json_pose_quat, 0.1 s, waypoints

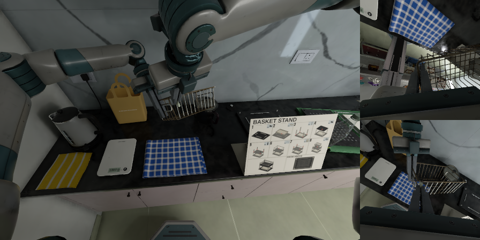R 481 13 1274, 48 10 -87, 43 -90 13, 3. L 528 68 1155, -53 -41 -74, 67 -74 -7, 5. Base. Head 0 46. Camera 138 0 1530, 69 0 -72, 0 -100 0
{"right": {"position": [0.481, 0.013, 1.274], "rotation": [0.006, 0.940, 0.228, 0.253], "gripper": 0.003}, "left": {"position": [0.528, 0.068, 1.155], "rotation": [0.097, 0.865, 0.349, -0.346], "gripper": 0.005}, "base": [0.000, 0.000, 0.000], "head": [-0.001, 0.801]}

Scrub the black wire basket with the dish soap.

{"right": {"position": [0.483, 0.028, 1.264], "rotation": [-0.034, 0.956, 0.193, 0.220], "gripper": 0.000}, "left": {"position": [0.534, 0.078, 1.134], "rotation": [0.117, 0.895, 0.253, -0.348], "gripper": 0.000}, "base": [0.000, 0.001, 0.001], "head": [-0.003, 0.801]}
